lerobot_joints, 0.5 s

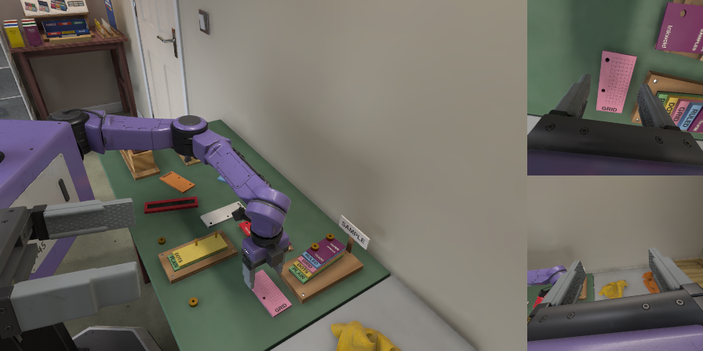R joints 115 100 117 134 78 57 0, 427 -296 488, 93 35 -7, 36 -91 20, 94. L joints 87 13 91 71 52 109 147, 562 15 53, 0 0 -100, 82 57 0, 69. Torso joints 666. Base. Camera 541 -493 708, 1 81 -59, 100 1 4
{"right_j1.pos": 115.3, "right_j2.pos": 100.0, "right_j3.pos": 117.0, "right_j4.pos": 133.8, "right_j5.pos": 78.2, "right_j6.pos": 56.5, "right_j7.pos": 0.3, "right_grip.pos": 100, "left_j1.pos": 87.1, "left_j2.pos": 12.9, "left_j3.pos": 91.0, "left_j4.pos": 70.6, "left_j5.pos": 52.2, "left_j6.pos": 108.8, "left_j7.pos": 147.4, "left_grip.pos": 74, "t1.pos": 665.7, "forward.pos": 0.0, "left.pos": 0.0, "turn_left.pos": 0.0}

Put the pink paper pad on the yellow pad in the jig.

{"right_j1.pos": 115.2, "right_j2.pos": 100.0, "right_j3.pos": 116.9, "right_j4.pos": 133.8, "right_j5.pos": 78.2, "right_j6.pos": 56.5, "right_j7.pos": 0.3, "right_grip.pos": 100, "left_j1.pos": 85.6, "left_j2.pos": 12.7, "left_j3.pos": 91.0, "left_j4.pos": 70.2, "left_j5.pos": 51.6, "left_j6.pos": 107.3, "left_j7.pos": 148.8, "left_grip.pos": 74, "t1.pos": 665.7, "forward.pos": 0.2, "left.pos": 0.0, "turn_left.pos": 0.0}
